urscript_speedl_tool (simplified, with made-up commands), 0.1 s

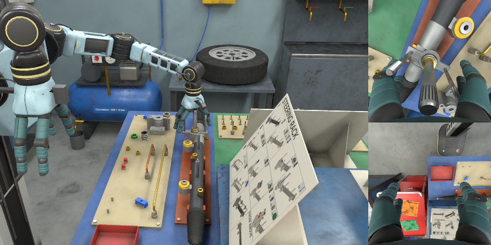R -252 346 548, 0 100 0, 6 0 100, 112, tips 19 -66 131, 19 66 131, -19 66 131, -19 -66 131. L 34 664 1216, 0 100 0, -91 0 -42, 112, tips 19 66 131, 19 -66 131, -19 -65 131, -19 66 131. Base. Camera 757, 0 47 88, 100 0 0

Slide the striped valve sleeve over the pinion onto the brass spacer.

right: speedl(in_tool([0.000, 0.000, 0.000, 0.00, 0.00, 0.00]), a=5)
right: rq_move(0)
right: set_thumb([0.000, 0.000, 0.000])
right: set_index([0.000, 0.000, 0.000])
right: set_middle([0.000, 0.000, 0.000])
right: set_ring([0.000, 0.000, 0.000])
left: speedl(in_tool([-0.060, 0.077, -0.084, 0.01, 0.04, -0.09]), a=5)
left: rq_move(45)
left: set_thumb([0.000, 0.000, 0.000])
left: set_index([0.000, 0.000, 0.000])
left: set_middle([0.000, 0.000, 0.000])
left: set_ring([0.000, 0.000, 0.000])
set_base([0.000, 0.000, 0.00])
